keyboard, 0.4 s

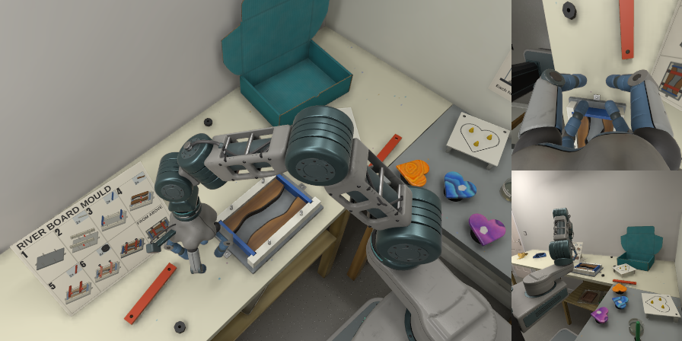R -128 965 423, 9 99 -14, -2 14 99, 53, tips 0 -37 158, 35 0 158, 0 35 157, -35 0 157. Base. Camera 1049, -1 83 56, 100 1 0

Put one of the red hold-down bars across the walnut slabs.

> a81 f2 s47 i5 q7 j4
